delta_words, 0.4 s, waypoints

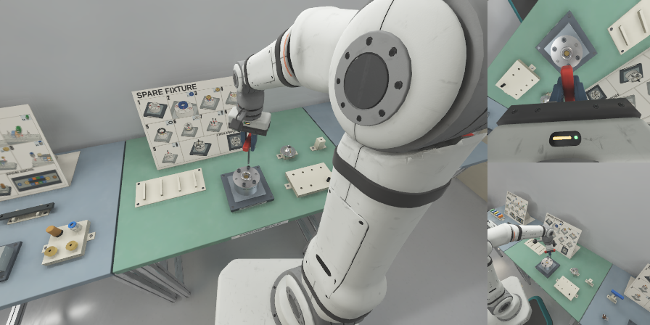R 16 449 454, 0 100 -1, -95 0 31, 17. Camera 1489, 0 76 65, 100 0 0

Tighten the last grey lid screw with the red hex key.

R right 1 down 10 near 1 close 17
